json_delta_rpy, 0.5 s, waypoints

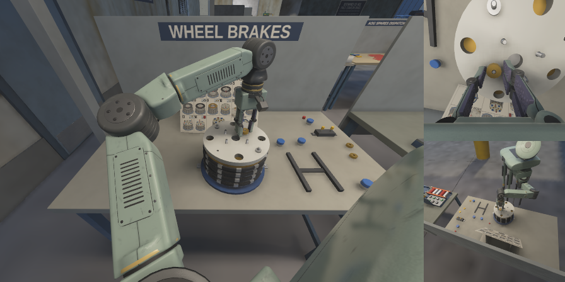R 538 -409 181, 0 0 -100, 29 96 0, 35. Base. Head -34 40. Camera 226 -48 508, 63 -43 -64, -56 -83 0

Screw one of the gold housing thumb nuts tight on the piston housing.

{"arm": {"position": {"x": -0.3, "y": -0.6, "z": -0.1}, "rotation": {"roll": -0.2, "pitch": 0.1, "yaw": -15.6}, "grip": 0.14}, "base": {"forward": 0.0, "left": 0.1, "turn_left": 0.0}, "head": {"pan": 0.1, "tilt": 0.0}}
